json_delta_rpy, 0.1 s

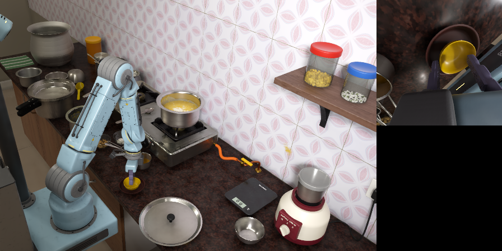R 357 64 32, -17 -19 -97, -62 -74 25, 49. Base. Camera -242 -935 1061, 56 62 -55, 77 -64 6

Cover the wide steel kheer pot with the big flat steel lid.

{"arm": {"position": {"x": 0.7, "y": 0.5, "z": 3.8}}}
